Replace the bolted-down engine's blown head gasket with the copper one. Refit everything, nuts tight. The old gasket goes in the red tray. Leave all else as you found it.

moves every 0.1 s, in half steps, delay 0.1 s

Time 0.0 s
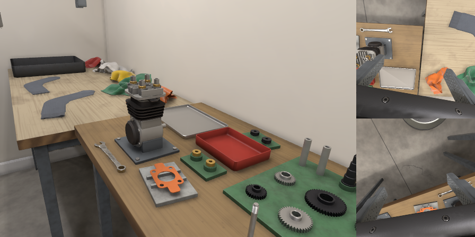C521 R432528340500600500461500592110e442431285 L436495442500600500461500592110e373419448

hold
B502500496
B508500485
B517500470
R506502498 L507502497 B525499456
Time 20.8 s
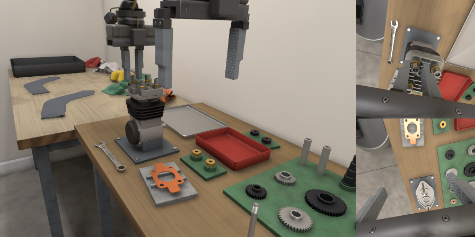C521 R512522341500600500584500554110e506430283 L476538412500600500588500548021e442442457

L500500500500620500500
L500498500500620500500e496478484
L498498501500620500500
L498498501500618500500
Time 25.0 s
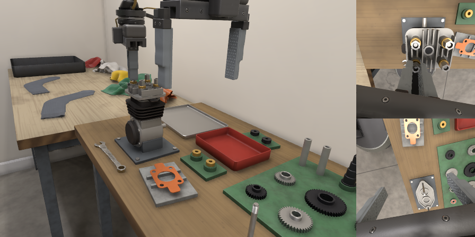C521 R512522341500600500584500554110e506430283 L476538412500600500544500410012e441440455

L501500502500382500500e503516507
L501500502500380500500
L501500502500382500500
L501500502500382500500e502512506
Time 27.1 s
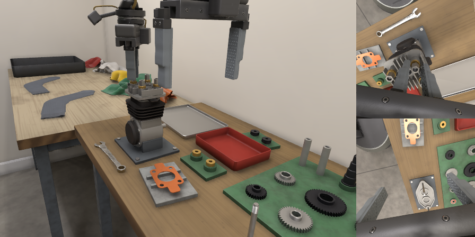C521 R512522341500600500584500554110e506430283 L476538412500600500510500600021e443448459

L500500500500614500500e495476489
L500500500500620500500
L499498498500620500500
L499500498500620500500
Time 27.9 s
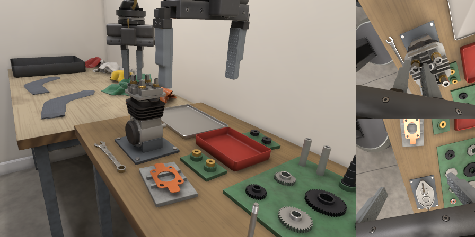C521 R512522341500600500584500554110e506430283 L476538412500600500599500485021e441439455

L500500500500620500500
L500498500500618500500
L500498500500618500500e496478484
L498500501500618500500
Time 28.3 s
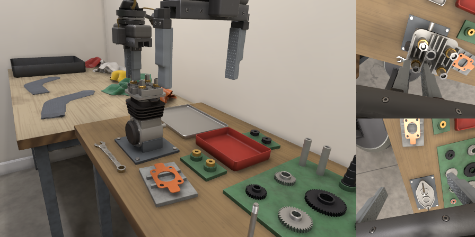C521 R512522341500600500584500554110e506430283 L476538412500600500551500414021e441435452

L498500501500618500500
L500500500500620500500e494478481
L500500500500620500500
L500498500500618500500
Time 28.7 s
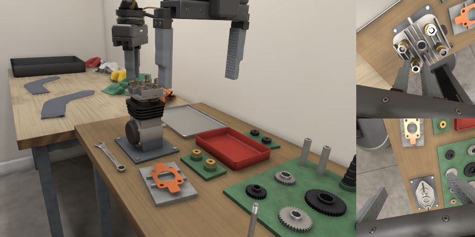C521 R512522341500600500584500554110e506430283 L476538412500600501467500405021e440431448

L500500500498618501500
L500500500498620501500e498494494
L500500500500618500500
L500500500500618500500e501500502
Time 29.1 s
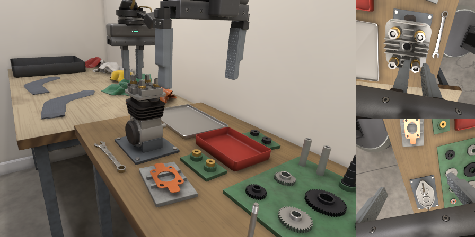C521 R512522341500600500584500554110e506430283 L476538412500600500407500464021e439428445

L500498500500618500500
L500500500500610500500
L499500503500570500500
L500500500500526500500
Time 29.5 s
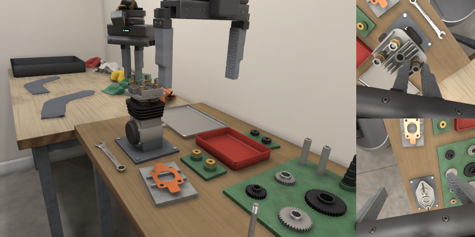C521 R512522341500600500584500554110e506430283 L476538412500600500412500547021e439427444

hold
L500500500
L500500500500500500479
hold
hold
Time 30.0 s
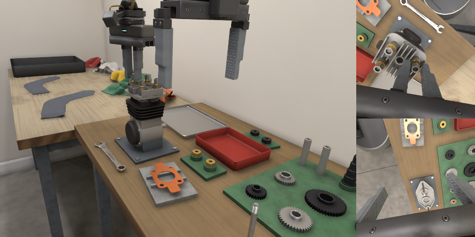C521 R512522341500600500584500554110e506430283 L476538412500600500418500557021e439426443

hold
hold
hold
L498498501500492500500
L498498501500452500500
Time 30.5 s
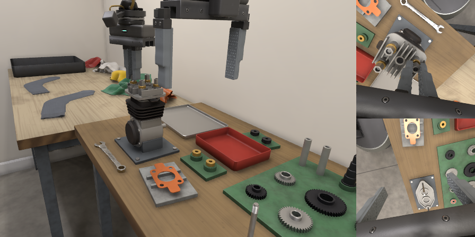C521 R512522341500600500584500554110e506430283 L476538412500600500418500557012e439426443

L498498501500408500500
L500498500500386500500
L500498500500382500500
L500498500500380500500e503518518
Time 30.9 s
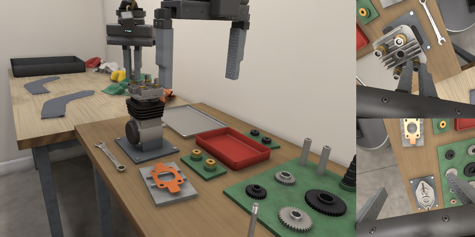C521 R512522341500600500584500554110e506430283 L476538412500600500400500505012e439429446

L500498500500380500500
L500498500500382500500
L500498500500382500500
L500498500500382500500e504516514
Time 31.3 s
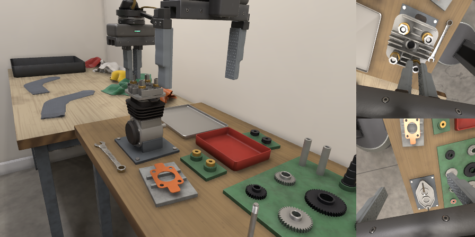C521 R512522341500600500584500554110e506430283 L476538412499600500433500426012e440434451

L500498500500382500500
L500498500502380499500
L500498500502382499500
L500498500500382500500e503518512
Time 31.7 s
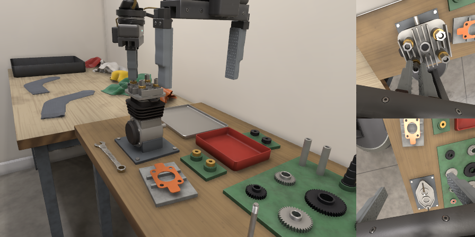C521 R512522341500600500584500554110e506430283 L476537412500600500513500401012e441438454

L500498500500380500500
L500498500500382500500
L500498500500382500500e502516510
L500498500500380500500
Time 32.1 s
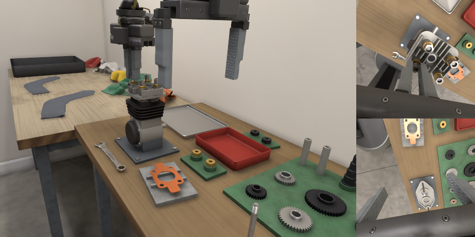C521 R512522341500600500584500554110e506430283 L476537412500600500584500446012e442443457

L500498500502380499500
L498498501500382500500
L498498501500382500500e498498501
L498498501500382500500e498490496
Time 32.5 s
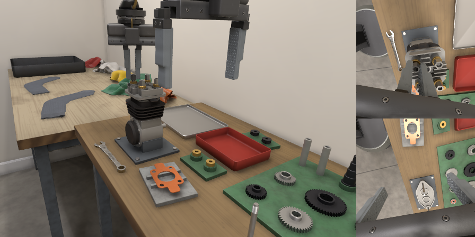C521 R512522341500600500584500554110e506430283 L476537412500600500595500530012e443447459

L498498501500380500500
L498498501500382500500e499498498
L498498501500390500500e498490494
L498498501500428500500
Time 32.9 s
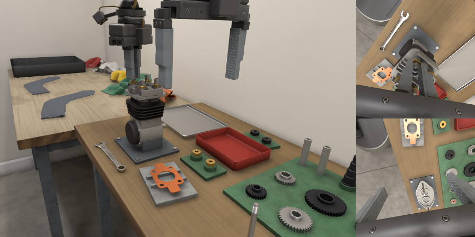C521 R512522341500600500584500554110e506430283 L476537412500600500539500592012e442447459

hold
L498500501500496500500
hold
hold
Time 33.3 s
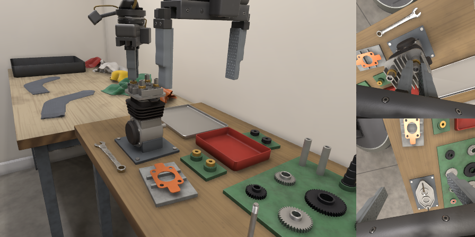C521 R512522341500600500584500554110e506430283 L476537412500600500508500600012e442446458

L498500501500500500510
L498500501500500500509
hold
hold
L500498500500508500500
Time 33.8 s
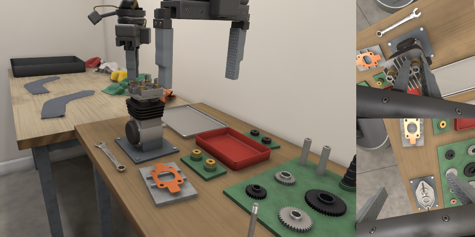C521 R512522341500600500584500554110e506430283 L476537412500600500508500600021e442446458

L500498500500546500500
L500500500500588500500e497482493
L500500500500610500500
L500498500500616500500
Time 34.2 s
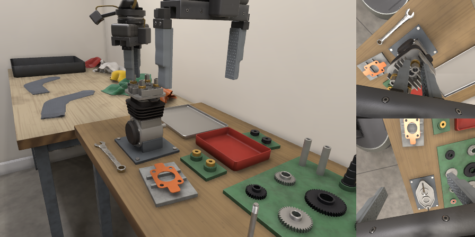C521 R512522341500600500584500554110e506430283 L476537412500600500539500592021e442445458

L499500498500614500500e497480488
L500500500500614500500
L500500500500614500500
L500498500500612500500e496478484
